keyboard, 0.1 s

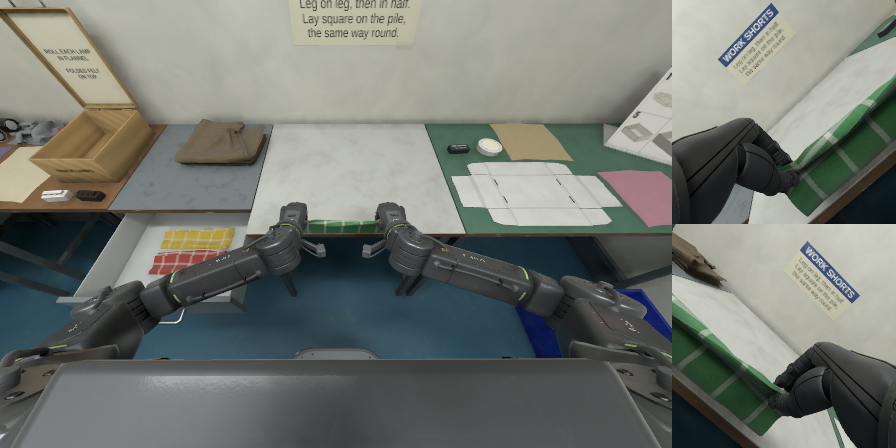R 122 512 356, -3 91 41, -5 -41 91, 1, tips 13 29 106, 19 42 106, 3 43 106, -10 39 103, -23 40 92. L -89 512 356, 2 92 40, -5 40 -91, 1, tips 12 -28 105, 16 -42 105, 3 -42 106, -11 -38 102, -23 -40 92. Base. Head 0 56. Camera 1388, 0 83 56, 100 0 0

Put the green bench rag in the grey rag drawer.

R> x1 L> x1
